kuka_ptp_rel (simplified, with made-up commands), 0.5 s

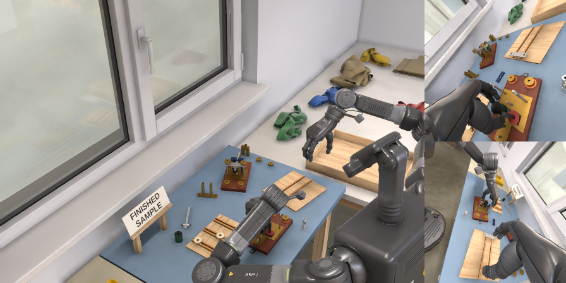R joints 125 66 -100 99 128 -75 -42, 448 -266 190, 0 0 -100, 26 96 0, 69, tips 15 5 125, 24 88 125, 6 89 125, -10 40 66, -22 39 59. L joints 75 30 -64 125 47 -94 55, 441 40 57, 3 3 -100, -91 41 -2, 37, tips 15 -21 124, 24 -72 125, 6 -72 125, -10 -39 65, -21 -39 59. Torso joints 217. Base. Camera -361 931 1167, 64 -54 -54, -67 -75 -4

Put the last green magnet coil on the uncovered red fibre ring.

R: PTP_REL {A1 0.17, A2 -0.07, A3 0.09, A4 0.01, A5 0.01, A6 -0.11, A7 0.17}
R: GRIP(69.3)
L: PTP_REL {A1 3.78, A2 3.15, A3 3.48, A4 -2.34, A5 6.26, A6 0.67, A7 -4.19}
L: GRIP(36.0)
SET_torso({t1 -1.0})
